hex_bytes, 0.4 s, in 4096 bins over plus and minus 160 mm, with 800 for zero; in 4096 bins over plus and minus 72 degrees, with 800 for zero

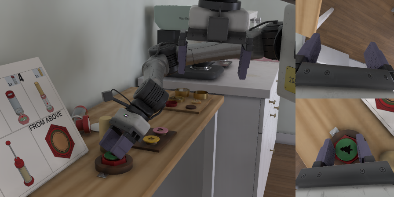R -94 381 866, -58 68 -44, -60 0 80, 48. L 113 126 634, -6 100 8, 99 7 -14, 94. Base. Camera 1312, 0 28 96, 100 1 0

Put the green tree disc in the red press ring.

7EE7FF81480080080055C800800800800800800000800800800
